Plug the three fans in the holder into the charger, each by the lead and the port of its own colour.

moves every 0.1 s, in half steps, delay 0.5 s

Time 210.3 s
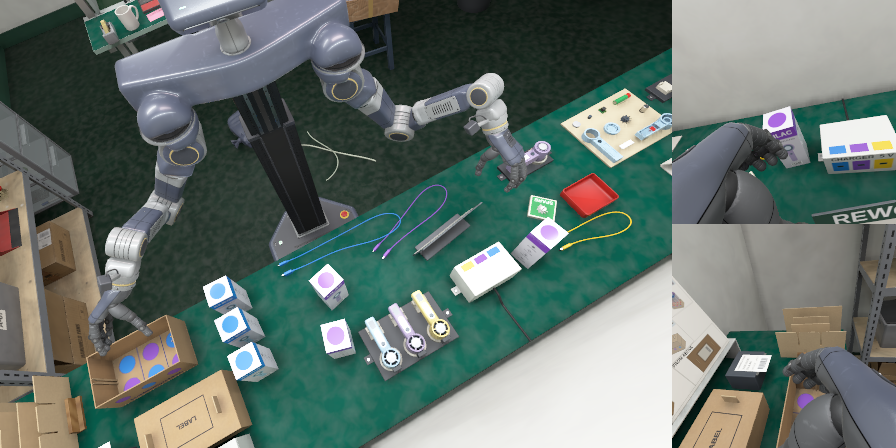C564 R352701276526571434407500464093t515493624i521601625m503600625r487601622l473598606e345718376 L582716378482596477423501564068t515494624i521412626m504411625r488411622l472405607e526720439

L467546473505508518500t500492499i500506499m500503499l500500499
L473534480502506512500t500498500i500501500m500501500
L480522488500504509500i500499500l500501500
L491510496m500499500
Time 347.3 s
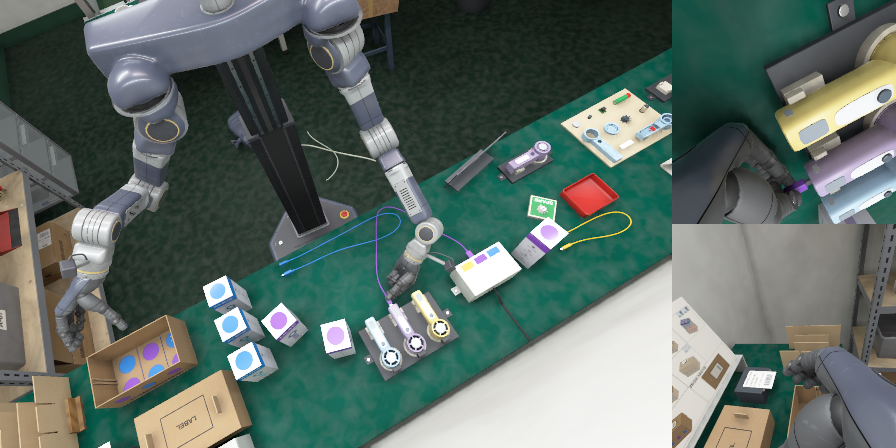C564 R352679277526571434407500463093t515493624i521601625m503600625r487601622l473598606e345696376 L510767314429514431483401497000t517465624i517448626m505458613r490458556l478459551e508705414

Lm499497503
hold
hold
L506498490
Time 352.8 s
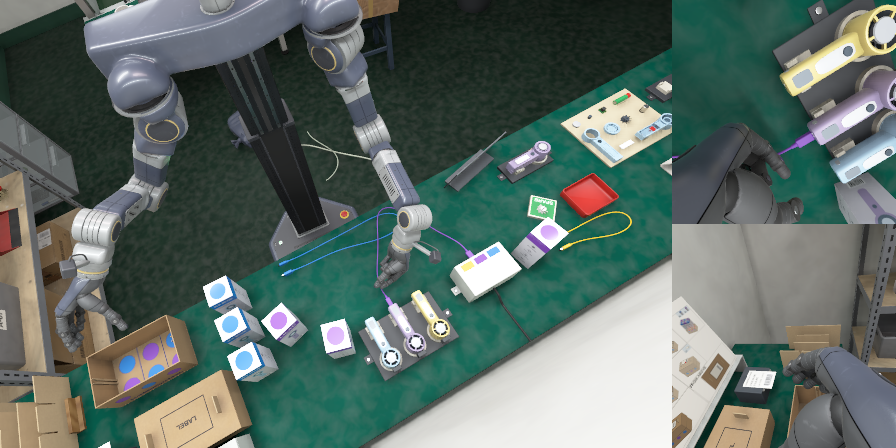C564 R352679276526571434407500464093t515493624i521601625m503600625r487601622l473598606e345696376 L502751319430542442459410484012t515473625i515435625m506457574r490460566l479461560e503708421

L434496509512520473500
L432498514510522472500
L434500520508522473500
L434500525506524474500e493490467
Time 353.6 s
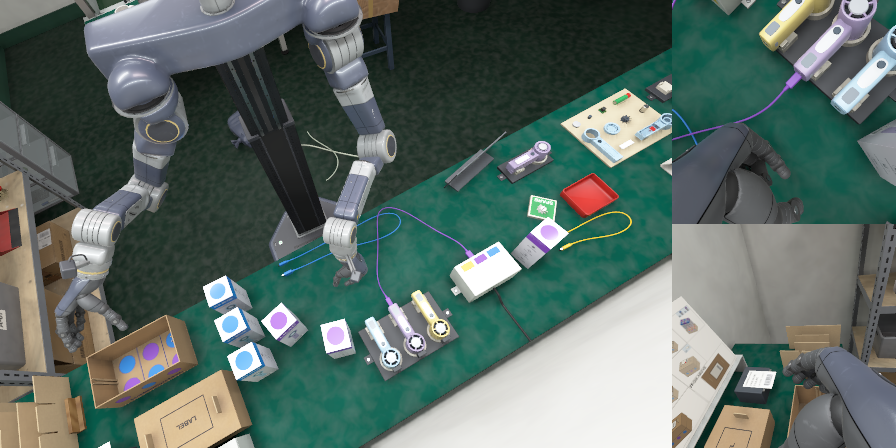C564 R352679276526571434407500464093t515493624i521601625m503600625r487601622l473598606e345696376 L474750322447580471420442484012t515473625i515435625m506457574r490460566l479461560e506704406

L442506536492530481500
L448508535491530484500
L453508535490532485500e493502499
L456510533489532488500e497502504
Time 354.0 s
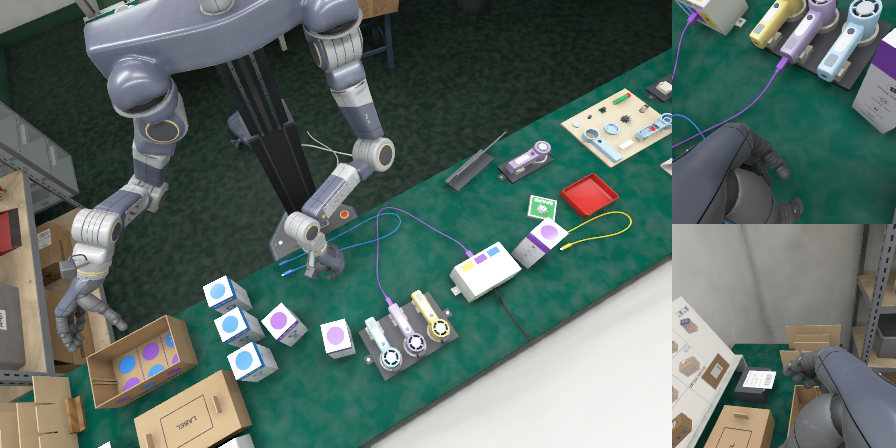C564 R352679276526571434407500464093t515493624i521601625m503600625r487601622l473598606e345696376 L460751328460590482408460500012t515473625i515435625m506457574r490460566l479461560e503702400

L462510530488532491500e500504512
L466510530486534492500e502506517
L470510528487534493500e507506521
L474512528488534495500e512506523
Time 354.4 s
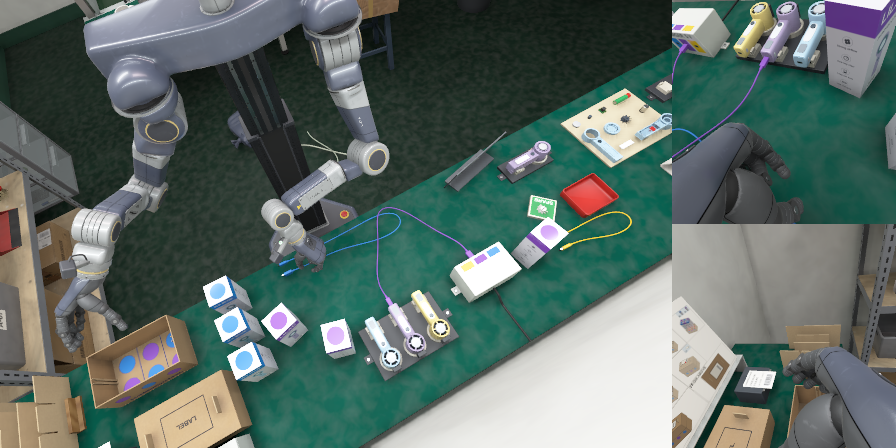C564 R352679276526571434407500464093t515493624i521601625m503600625r487601622l473598606e345696376 L448753336470594484407474524012t515473625i515435625m506457574r490460566l479461560e499703398

L479512525487534498500e519504522
L483510523487534498500e525500516
L485510519487534498500
L486510517490536499500
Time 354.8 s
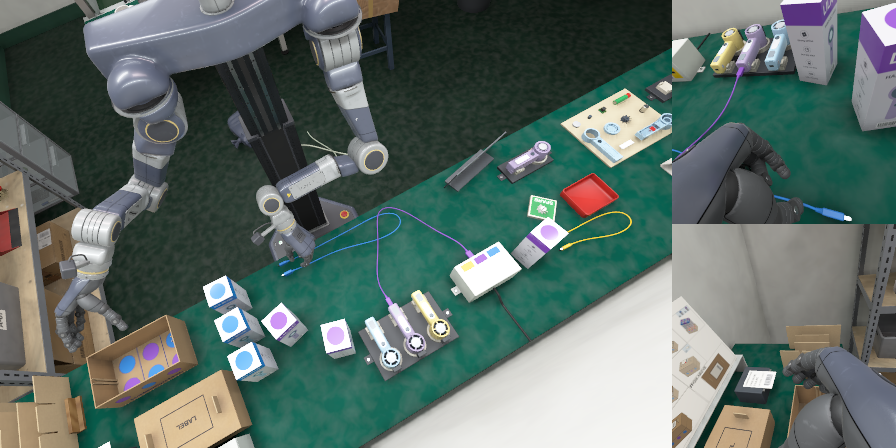C564 R352679276526571434407500463093t515493624i521601625m503600625r487601622l473598606e345696376 L440755342473595483414484549012t515473625i515435625m506457574r490460566l479461560e499704400

L491510516490534499500
L494510515492530498500
L495508512495524498500
L498504508496518500500
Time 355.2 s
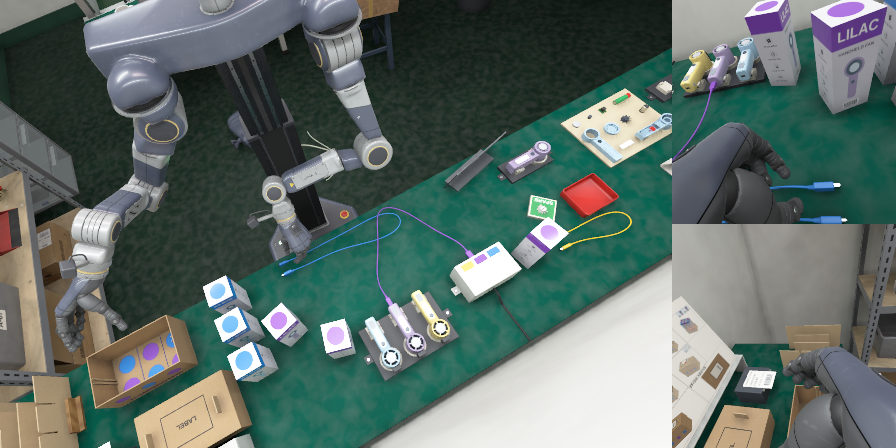C564 R352679276526571434407500463093t515493624i521601625m503600625r487601622l473598606e345696376 L435758347470594481430492571012t515473625i515435625m506457574r490460566l479461560e503704405

L499502507497512499500
hold
L502500504500502500500
L501500502
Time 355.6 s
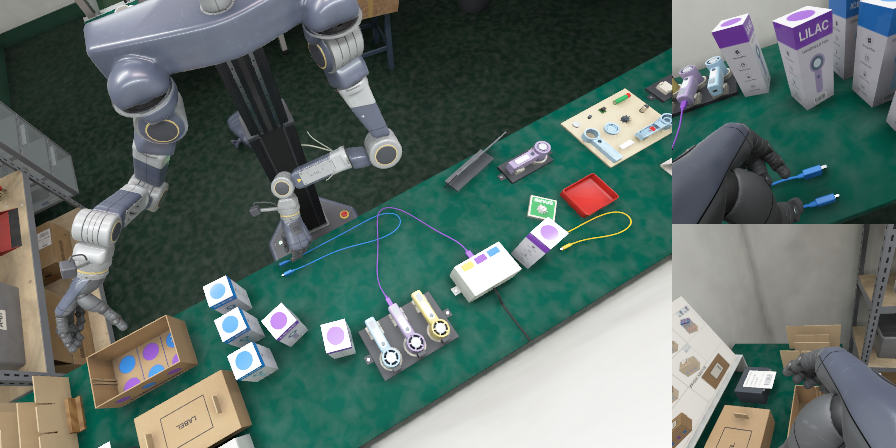C564 R352679276526571434407500463093t515493624i521601625m503600625r487601622l473598606e345696376 L433760350468593483450498586012t515473625i515435625m506457574r490460566l479461560e510702403

hold
L499500503
L496506500
L489514497e486504496
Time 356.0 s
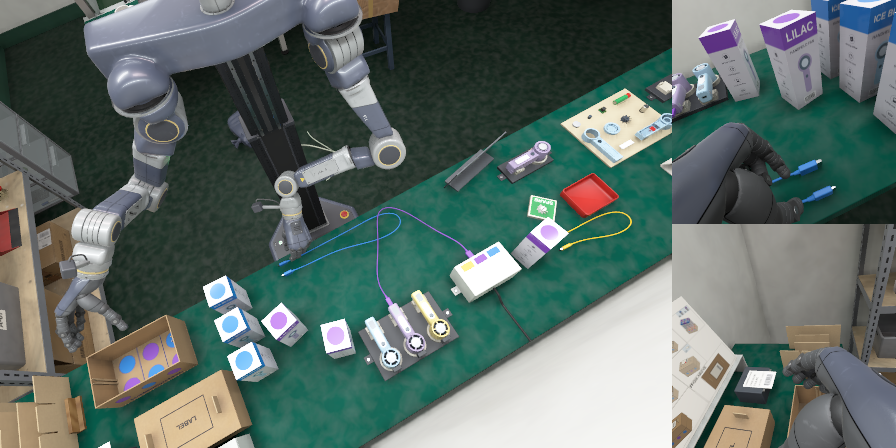C564 R352679276526571434407500463093t515493624i521601625m503600625r487601622l473598606e345696376 L432761351467593484456500590012t515473625i515435625m506457574r490460566l479461560e513700402

L484522495498500501500
L481528494
L481532494
L484532495500498500500
L486528496
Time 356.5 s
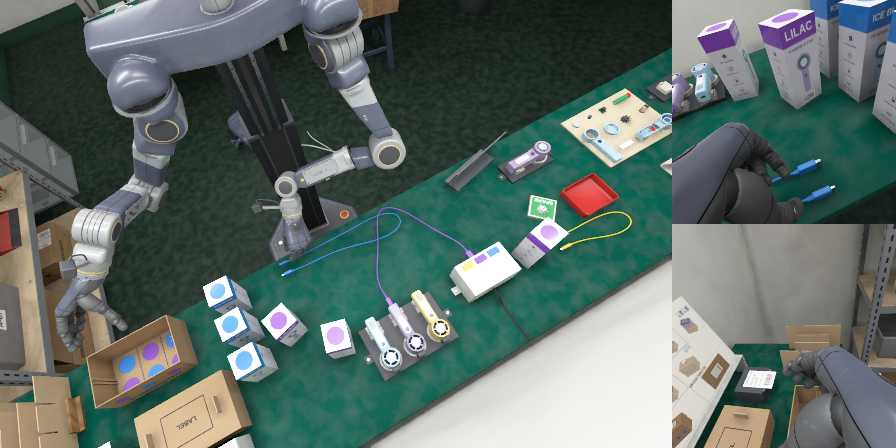C564 R352679276526571434407500463093t515493624i521601625m503600625r487601622l473598606e345696376 L432761350467593484456500590012t515473625i515435625m506457574r490460566l479461560e512700402

L491524496
L495518498
L496512500
hold
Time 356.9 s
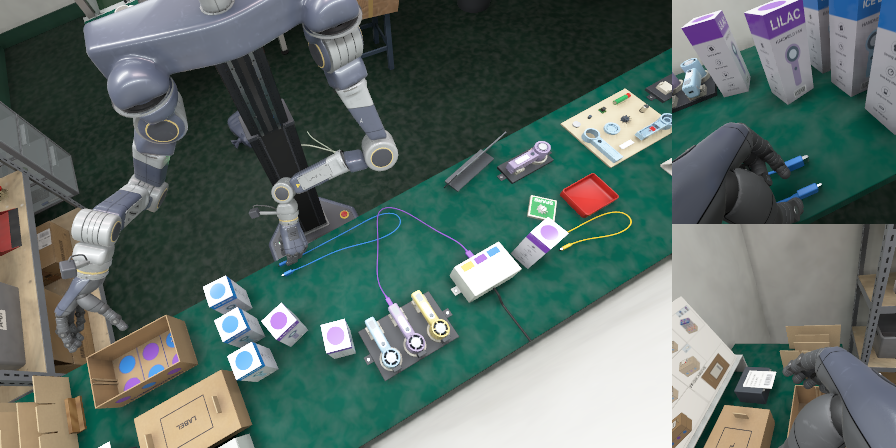C564 R352679276526571434407500464093t515493624i521601625m503600625r487601622l473598606e345696376 L428768349466593483456500590012t515473625i515435625m506457574r490460566l479461560e507702402

hold
hold
Lt500496500i500503500
L501502502500498500500i500504500
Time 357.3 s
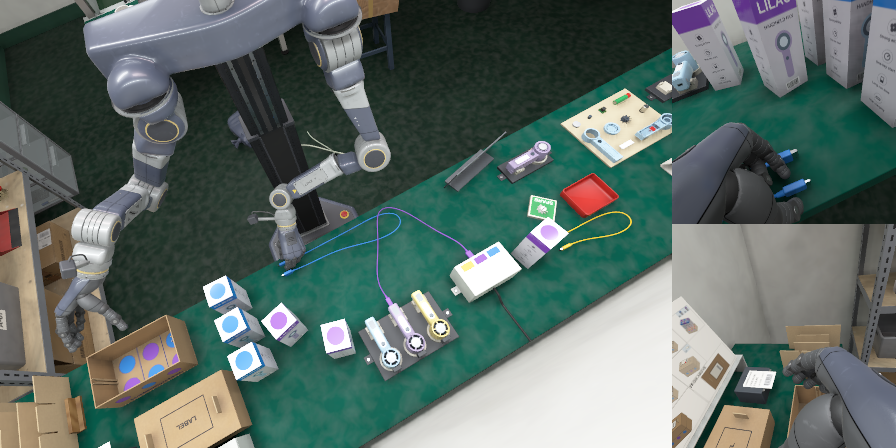C564 R352679276526571434407500464093t515493624i521601625m503600625r487601622l473598606e345696376 L425773347466593483456500590012t515472625i515435625m506457574r490460566l479461560e502704403

Lt501495500i500504500
Lt500495500i500504500
Lt500495500i500504500
Lt500495500i500504500
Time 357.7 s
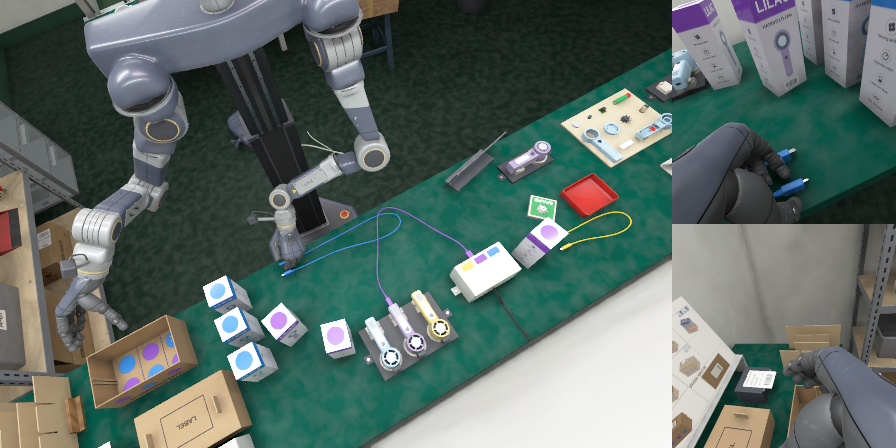C564 R352679276526571434407500463093t515493624i521601625m503600625r487601622l473598606e345696376 L425773348466593484456500590011t514472624i515435625m506457574r490460566l479461560e502704403

Lt500494499i501505500
Lt500493499i501505500
Lt500493499i501505500
Lt500498500i500501500
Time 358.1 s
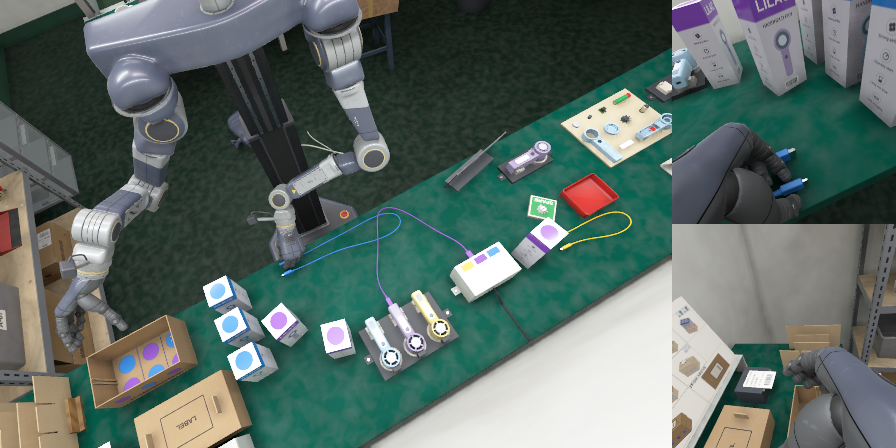C564 R352679276526571434407500463093t515493624i521601625m503600625r487601622l473598606e345696376 L425773348466593484455499589005t515468625i515439625m506457574r490460566l479461560e502704403

L503500501t500490496i501509496m500500499r500500499l500500499
L503490501t502478491i504521490m500500497r500500497l501500498
L503478501t504466483i507532482l501500497e507496492
L501470502t503473487i505526486m500500497r500500497e509494491
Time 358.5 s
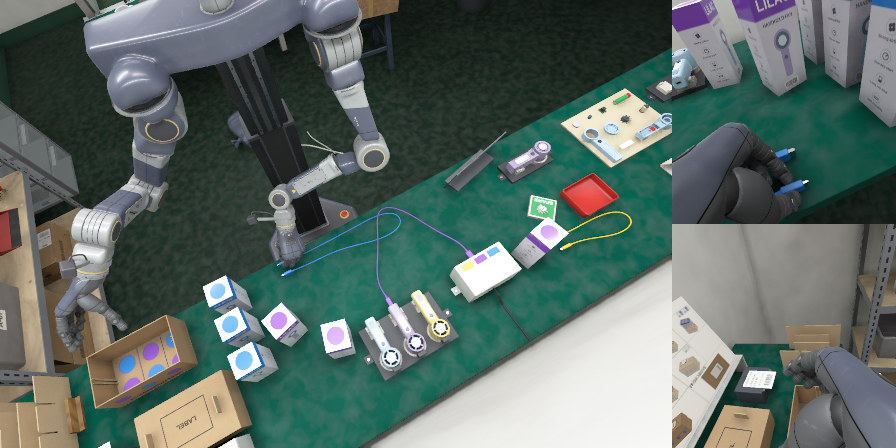C564 R352679276526571434407500464093t515493624i521601625m503600625r487601622l473598606e345696376 L425773348466593484455499589000t516465625i516444626m506457574r490460566l479461560e502704403

L501472502t502481493i504519492m500500497r499500497l501499497
L502484504t502485494i503516493m500500497
L502494504m500500497r500500497l500500498
Lm500500497r500499497l500500498
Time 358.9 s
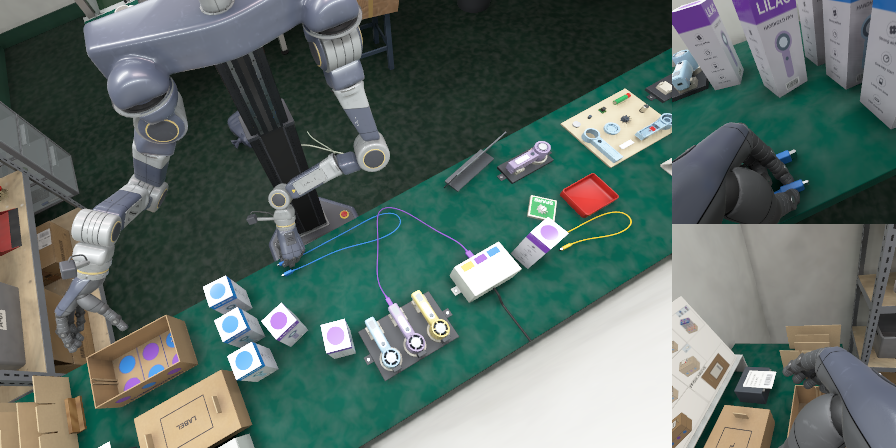C564 R352679276526571434407500463093t515493624i521601625m503601625r487601622l473598606e345696376 L425772347466593484455499589000t515463624i516445625m506457572r491460564l479461558e502704403

hold
Lm499504502r500500498l500499498
Lm499500507
Lm500499508r500500499
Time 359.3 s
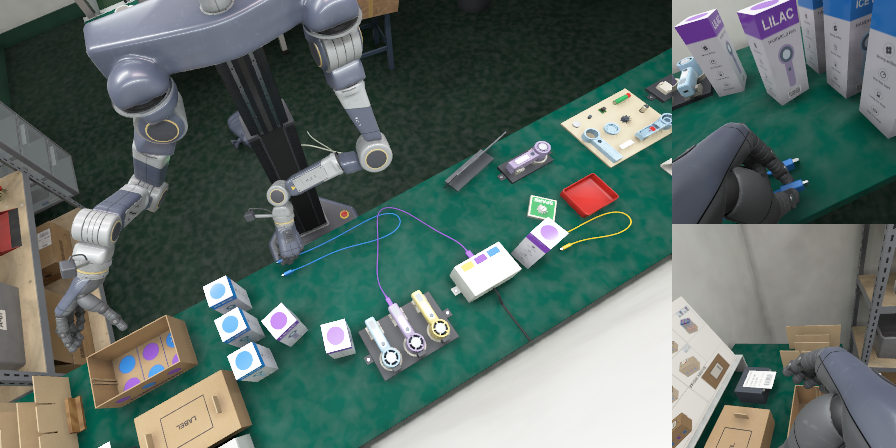C564 R352679276526571434407500463093t515493624i521601625m503600625r487601622l473598606e345696376 L425767347466593483455500589000t515463624i516445625m506457569r490460561l479460555e504703402

Lm500499508
Lm500500506
Lm500501505
Lm500501504
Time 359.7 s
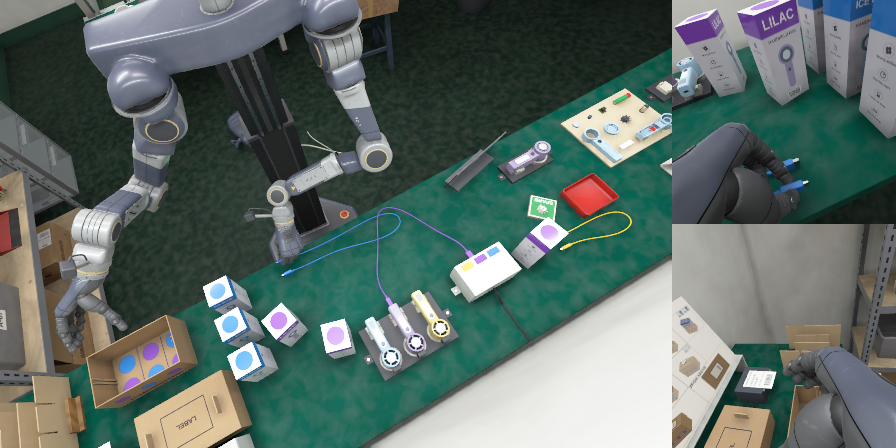C564 R352679276526571434407500463093t515493624i521601625m503600625r487601622l473598606e345696376 L425767347466593483455500589000t515463624i517446625m506459568r490459558l479460553e504703402

Lm500502504
hold
hold
Lm500501504
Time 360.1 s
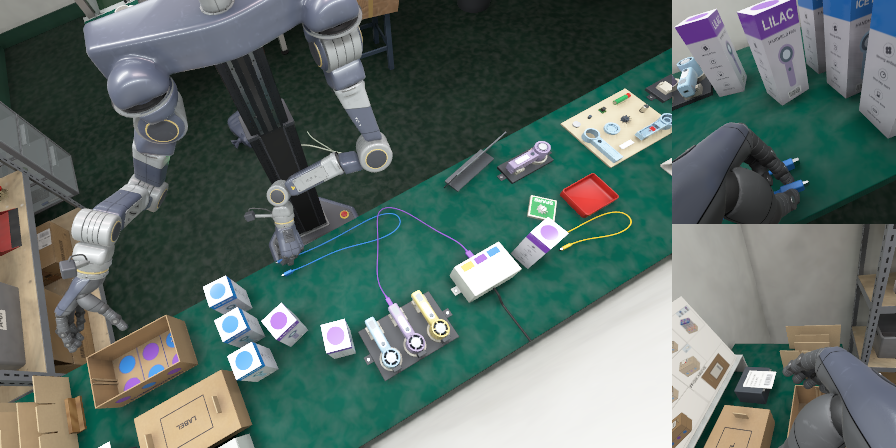C564 R352679276526571434407500463093t515493624i521601625m503600625r487601622l473598606e345696376 L425767347466593483455500589000t515463624i517446625m506458578r490459558l479460552e504703402

Lm500501504
Lm500501505
Lm500501505
Lm500501505
Lm500501505
Lm500500505
hold
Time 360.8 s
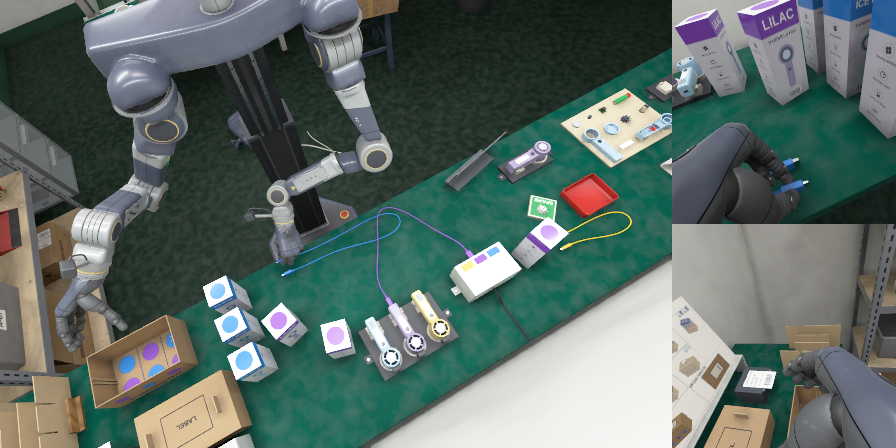C564 R352679276526571434407500463093t515493624i521601625m503600625r487601622l473598606e345696376 L425767347466593483455500589000t515463624i517446625m506460585r490459557l479460552e504703402

hold
Lm500500505
hold
Lm500500505
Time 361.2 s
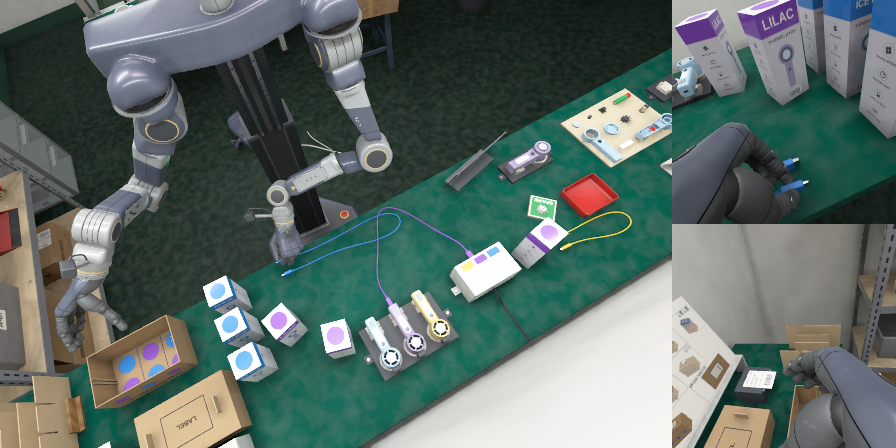C564 R352679276526571434407500463093t515493624i521601625m503600625r487601622l473598606e345696376 L425767347466593483455500589000t515463624i517446625m506462591r490459558l479460552e504703402

Lm500499505
hold
Lm499499505
hold
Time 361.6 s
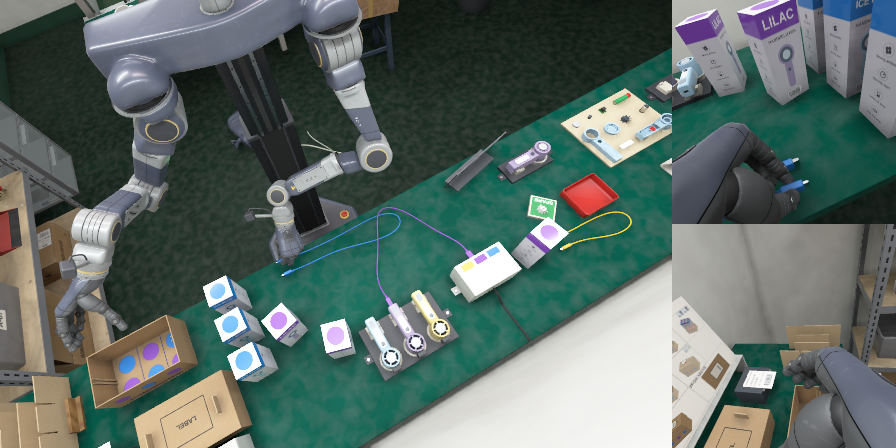C564 R352679276526571434407500463093t515493624i521601625m503600625r487601622l473598606e345696376 L425767347466593483455500589000t516463624i517446625m506462594r490459558l479460552e504703402

hold
hold
Lm500499504
hold
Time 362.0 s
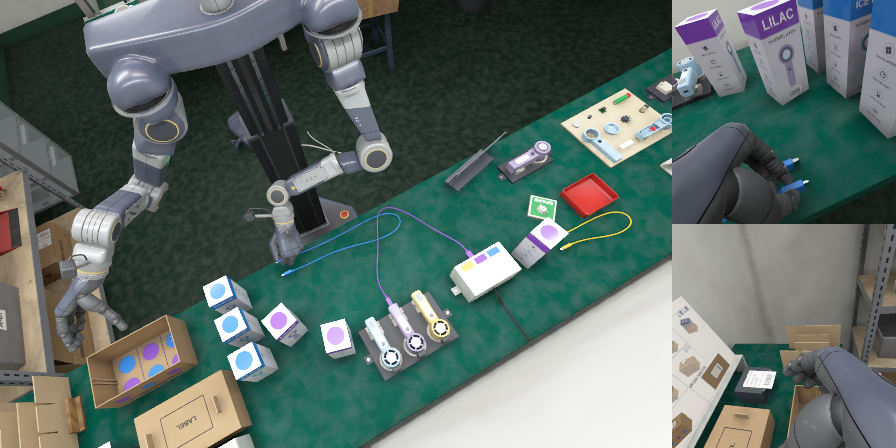C564 R352679276526571434407500463093t515493624i521601625m503600625r487601622l473598606e345696376 L425767347466593483455500589000t516464624i517446625m506462599r490459558l479460552e504703402

Lm500499504
Lm500499505
hold
Lm500498505
hold
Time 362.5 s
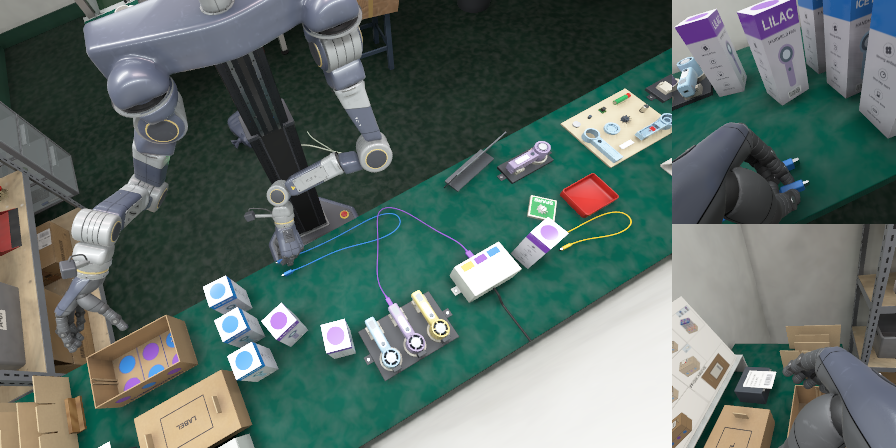C564 R352679276526571434407500463093t515493624i521601625m503600625r487601622l473598606e345696376 L425767347466593483455500589000t516463624i517446625m505461605r490459557l479460552e504703402

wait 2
L512496498504492503500
L526492493509486504500
L537488489515480508500
L544488485520474512500
L546488484519472515500
L547490486518472516500e522496511
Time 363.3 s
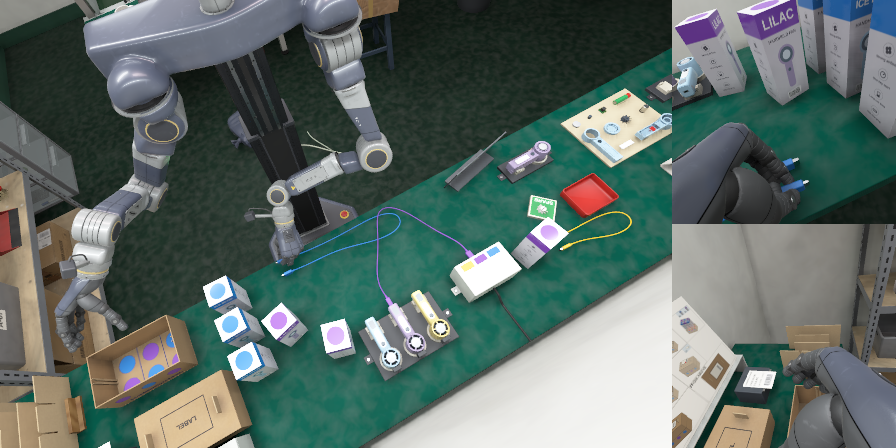C564 R352679276526571434407500463093t515493624i521601625m503600625r487601622l473598606e345696376 L425767347466593484455499589000t516463624i517446625m505460610r490459558l479460552e504703402

L548490488517472518500
L546492489515474519500
L543494488513474520500
L543496488511474521500
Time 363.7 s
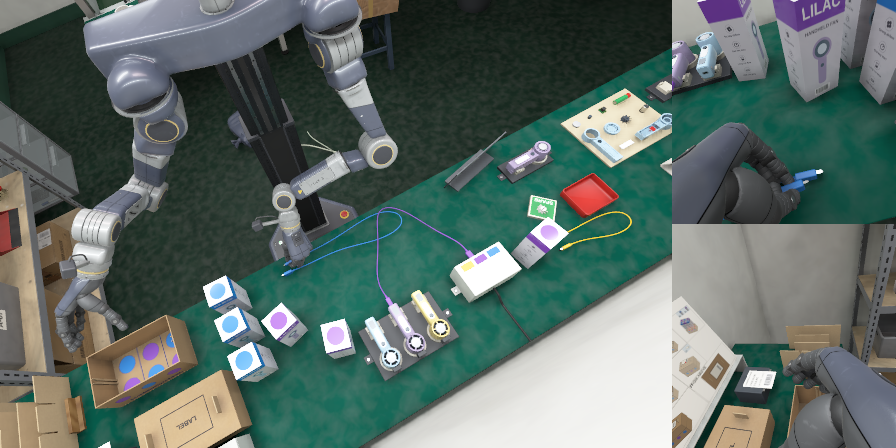C564 R352679276526571434407500463093t515493624i521601625m503600625r487601622l473598606e345696376 L433765344462592489441485579000t516463624i517446625m505460610r490459557l479460552e506703404

L543496488510474522500
L542496489511472524500
L541498487509472525500e512500523
L541502487508474523500e511498519
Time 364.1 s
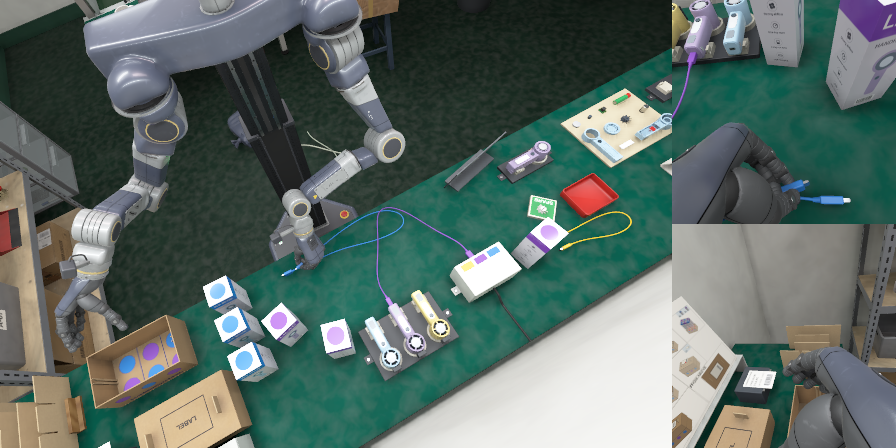C564 R352679276526571434407500463093t515493624i521601625m503600625r487601622l473598606e345696376 L443763341451587491429467562000t516463624i517446625m505460610r490459557l479460552e511703408

L538502486508474523500e506500519
L535502485506474524500e502502520
L536504487506472524500e501504518
L535504485508472523500e499504514
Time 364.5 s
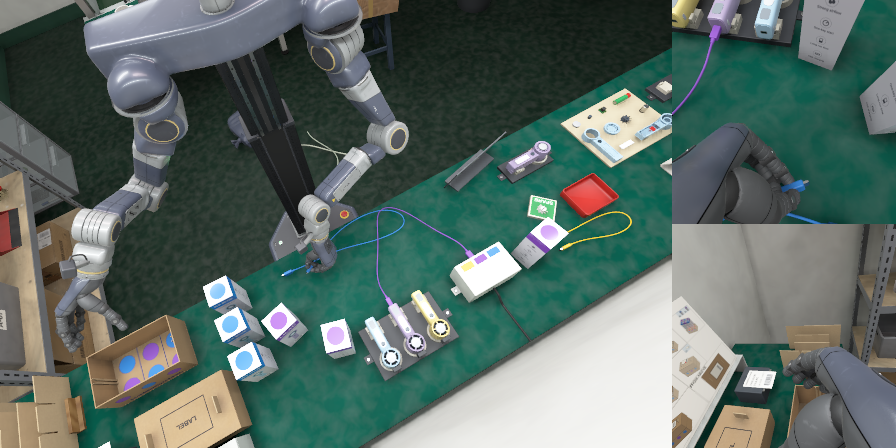C564 R352679276526571434407500463093t515493624i521601625m503600625r487601622l473598606e345696376 L451762337439578487426449543000t516463624i517446625m505460610r490459557l479460552e514703415

L535506485508474523500e495502512
L533504485506474524500e495502512
L533506485504474525500e495504512
L531506486504474525500e494504510
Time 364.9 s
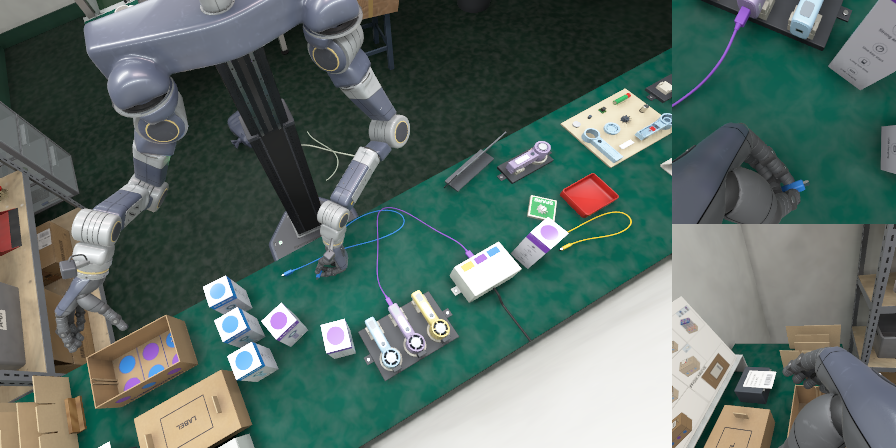C564 R352679276526571434407500463093t515493624i521601625m503600625r487601622l473598606e345696376 L459762333429567477429434525000t516463624i517446625m505460610r490459557l479460552e515703419

L532504487504472525500e492502511
L532504487502472524500e491504509
L532506487500474525500
L531506486498474526500
